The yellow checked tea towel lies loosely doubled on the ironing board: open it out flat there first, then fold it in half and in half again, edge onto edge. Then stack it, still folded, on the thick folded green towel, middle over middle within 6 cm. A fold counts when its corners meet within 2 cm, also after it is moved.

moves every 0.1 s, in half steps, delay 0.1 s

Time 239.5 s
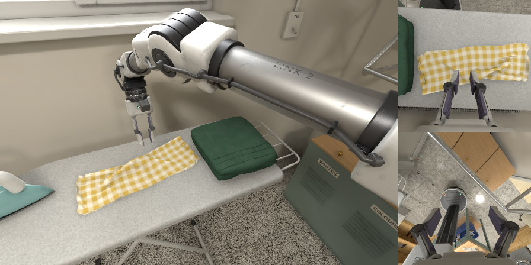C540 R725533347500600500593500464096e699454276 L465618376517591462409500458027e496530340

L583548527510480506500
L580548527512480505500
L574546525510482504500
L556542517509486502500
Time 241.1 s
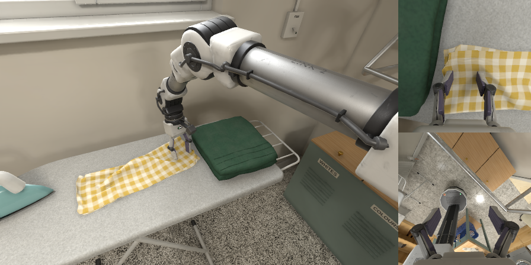C540 R726533347500600500593500464096e699454277 L491642386517596476420500440051e508535351

L498514493498500499490
L498514493498500499490
L498514493497500500490
L498514493497500500490
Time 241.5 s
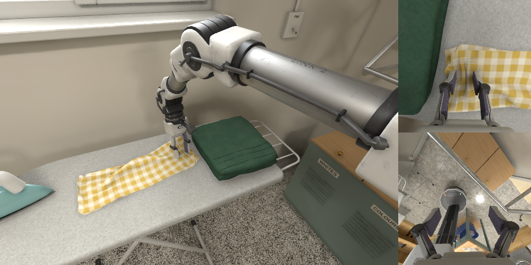C540 R726533347500600500593500464096e699454277 L491641387518596477420501440035e508534350

L498516493500500500490
L497516492500500500490
L498516490499500502490
L498516493497500500491
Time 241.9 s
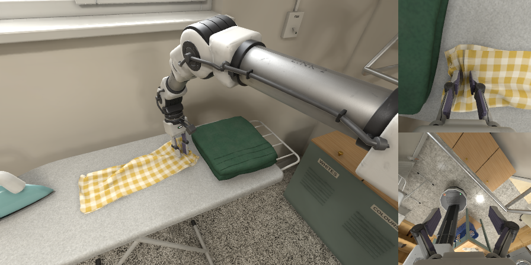C540 R726533347500600500593500464096e699454277 L491641387518596477420501440018e508534350

L500516494497500500492
hold
hold
hold
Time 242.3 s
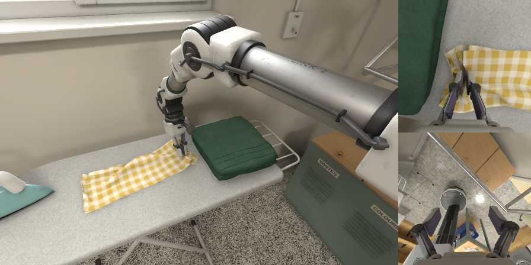C540 R726533347500600500593500464096e699454277 L491641387518596476420500441007e508534350

L494492489
L489470485498502499500
L479448482497502497500
L470434474496504499495
